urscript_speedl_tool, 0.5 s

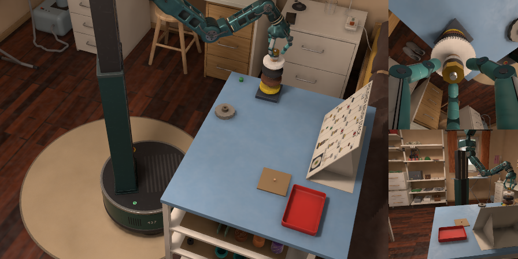R 390 1289 1817, 0 100 -1, -100 0 9, 47, tips 0 -32 153, 28 16 153, -27 16 152. Base. Camera 1545, 1 70 71, 100 -1 0

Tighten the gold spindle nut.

speedl(in_tool([0.000, -0.001, 0.001, 0.01, -0.01, 0.00]), a=5)
rq_move(200)
set_thumb([0.000, 0.021, 0.001])
set_index([-0.018, -0.010, 0.000])
set_middle([0.016, -0.009, 0.001])
set_base([0.000, 0.000, 0.000])
